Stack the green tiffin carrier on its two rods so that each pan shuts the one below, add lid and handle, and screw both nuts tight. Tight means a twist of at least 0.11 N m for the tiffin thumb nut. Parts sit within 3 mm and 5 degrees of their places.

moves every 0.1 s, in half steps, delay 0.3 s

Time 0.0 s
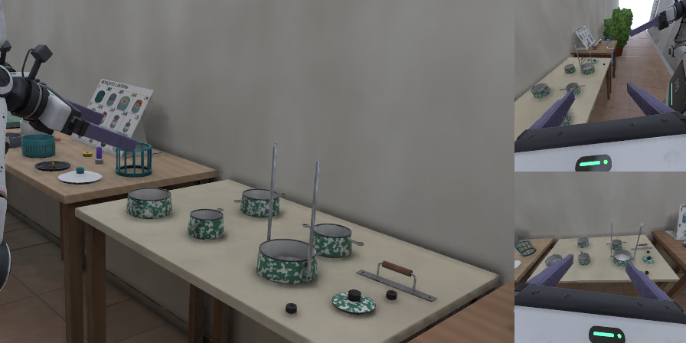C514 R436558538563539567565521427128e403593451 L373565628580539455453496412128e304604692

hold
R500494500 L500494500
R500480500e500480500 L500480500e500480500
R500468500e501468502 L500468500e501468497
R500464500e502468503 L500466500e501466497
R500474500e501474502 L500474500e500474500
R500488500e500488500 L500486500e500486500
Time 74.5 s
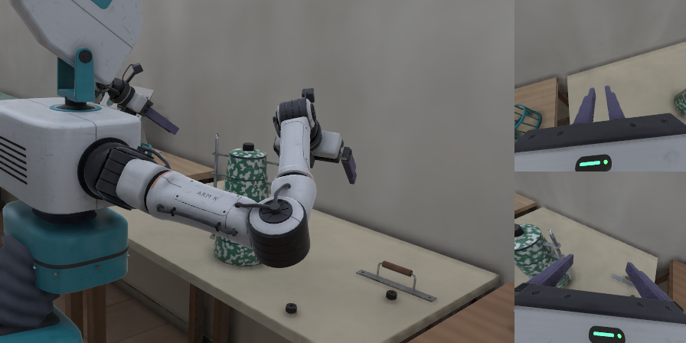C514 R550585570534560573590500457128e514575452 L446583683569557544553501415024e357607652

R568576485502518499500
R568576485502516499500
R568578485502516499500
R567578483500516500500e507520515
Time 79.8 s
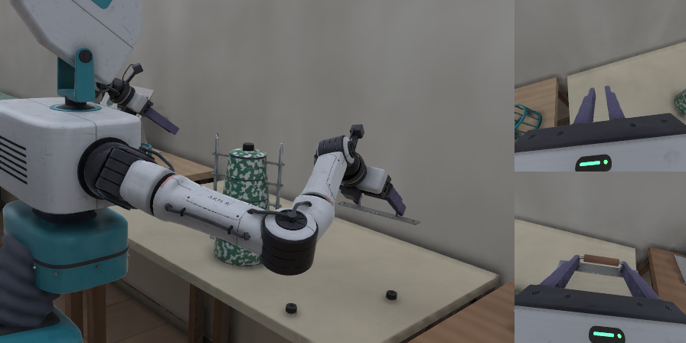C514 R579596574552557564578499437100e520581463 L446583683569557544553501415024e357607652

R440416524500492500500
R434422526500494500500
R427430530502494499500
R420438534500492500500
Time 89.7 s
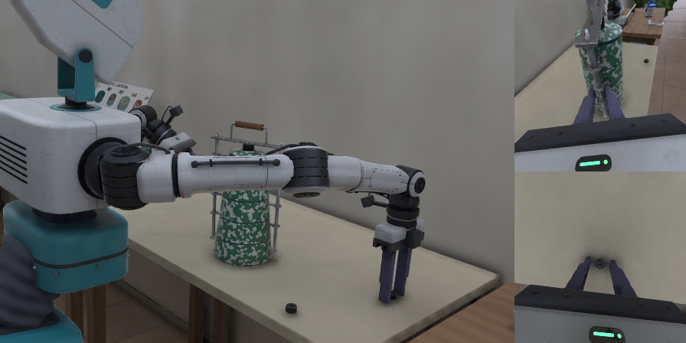C514 R587645549500600500573500569046e528563504 L485604609578558476471500404024e386622640

R500500500500500500460
hold
R500500500500500500474
hold
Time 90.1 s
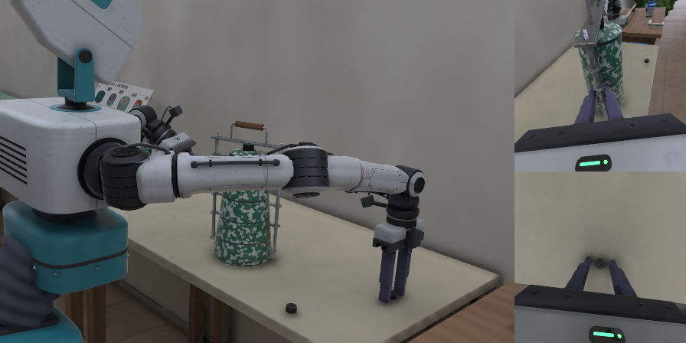C514 R587645548500600500573500569037e528563503 L485604609578558477471501404010e386622640

R500498500
R500484500
R500464500
R500444500
R500434500
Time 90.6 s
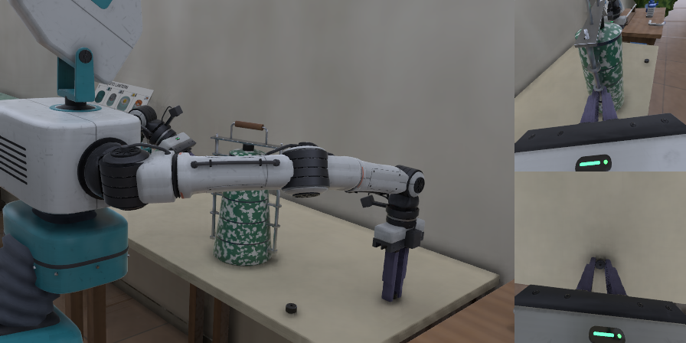C514 R586645549500600500573500569023e528563503 L485604609578558477472500404008e386622640

R500436500
R500446500
R500468500
hold
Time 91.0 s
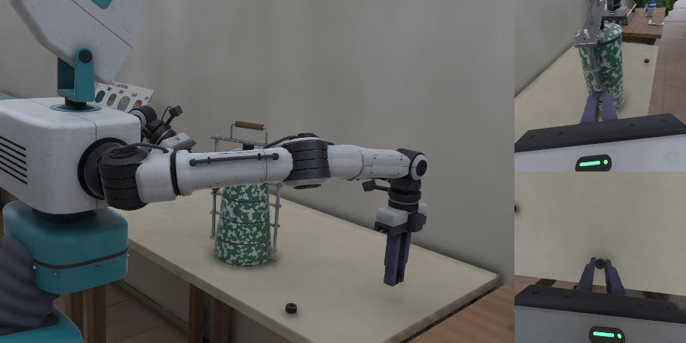C514 R587632549500600500573500569023e527557502 L485604609578558477472500404008e386622640

R500500500
hold
hold
hold
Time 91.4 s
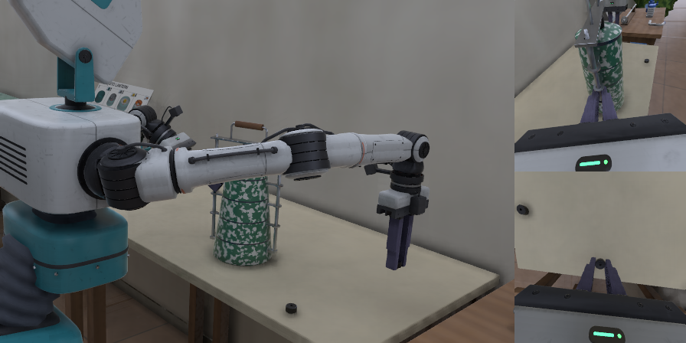C514 R587626549500600500573500569023e527555503 L485604609578558477472500404008e386622640

hold
R476476507
R452450517e493458469
R439432523e489450469
R433430524
R430428523
R430426523
